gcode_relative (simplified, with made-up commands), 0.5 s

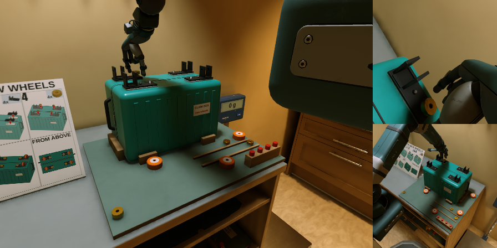R 736 -16 270, 2 -13 -99, 99 13 0, 43, tips 15 7 124, 15 86 126, 6 44 74. Base. Camera 57 334 399, 69 -60 -41, -65 -76 1

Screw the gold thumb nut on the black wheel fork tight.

G91 G1 X-9.8 Y0.6 Z0.6 A6.2 B2.7 C-8.9 S43.1
